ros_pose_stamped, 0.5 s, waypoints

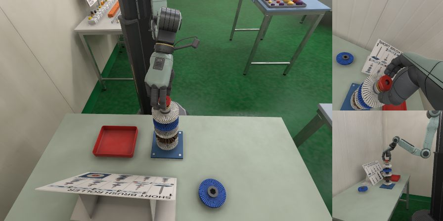R 491 -261 337, 1 1 -100, 56 -83 0, 55, tips 19 19 149, 31 93 150, 8 93 150, -13 48 79. Base. Camera 867 -500 783, -55 36 -75, 58 81 -4
pose: {position: {x: 0.4908, y: -0.2608, z: 0.3371}, orientation: {x: -0.956, y: -0.293, z: -0.004, w: 0.003}}
gripper: {position: 0.0553}
thumb: {thumb_x: 0.0191, thumb_y: 0.0186, thumb_z: 0.1489}
index: {index_x: 0.0310, index_y: 0.0926, index_z: 0.1499}
middle: {middle_x: 0.0085, middle_y: 0.0933, middle_z: 0.1502}
ring: {ring_x: -0.0134, ring_y: 0.0483, ring_z: 0.0792}
base: {forward: 0.0000, left: 0.0000, turn_left: 0.000}

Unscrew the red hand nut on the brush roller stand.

pose: {position: {x: 0.4918, y: -0.2609, z: 0.3373}, orientation: {x: -0.993, y: 0.118, z: 0.001, w: -0.001}}
gripper: {position: 0.0407}
thumb: {thumb_x: 0.0191, thumb_y: 0.0273, thumb_z: 0.1489}
index: {index_x: 0.0310, index_y: 0.0845, index_z: 0.1499}
middle: {middle_x: 0.0085, middle_y: 0.0851, middle_z: 0.1502}
ring: {ring_x: -0.0134, ring_y: 0.0483, ring_z: 0.0785}
base: {forward: 0.0000, left: 0.0000, turn_left: 0.001}
